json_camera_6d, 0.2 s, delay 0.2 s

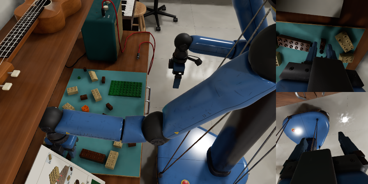R 191 -68 1085, -1 65 76, 8 -75 65, 94. L -262 228 806, -1 66 75, -98 -14 11, 30. Base. Camera 1510, 1 -65 -76
{"right": {"position": [0.191, -0.068, 1.085], "rotation": [-0.997, -0.066, 0.042, 0.077, -0.754, 0.653], "gripper": 0.094}, "left": {"position": [-0.262, 0.228, 0.806], "rotation": [-0.184, 0.741, -0.646, -0.983, -0.144, 0.114], "gripper": 0.030}, "base": [0.000, 0.000, 0.000]}

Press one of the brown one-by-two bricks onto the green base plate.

{"right": {"position": [0.191, -0.068, 1.085], "rotation": [-0.997, -0.066, 0.042, 0.077, -0.754, 0.653], "gripper": 0.094}, "left": {"position": [-0.265, 0.239, 0.818], "rotation": [-0.209, 0.737, -0.643, -0.978, -0.163, 0.130], "gripper": 0.030}, "base": [0.000, 0.000, 0.000]}
